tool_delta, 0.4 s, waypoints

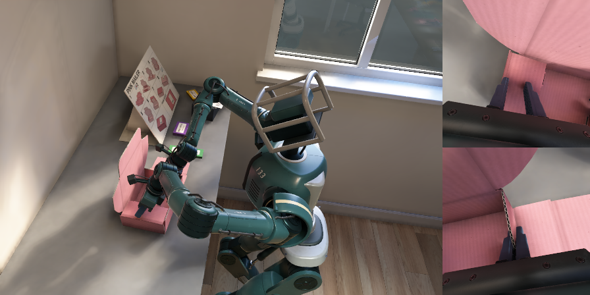R -149 1162 1171, -53 84 9, 18 0 98, 3. L -182 1093 951, -42 91 2, 15 5 99, 29. Base. Camera 2031, 6 64 77, 100 -9 0

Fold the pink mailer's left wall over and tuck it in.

R501501506500500500497 L503503506499500500510 B500500500
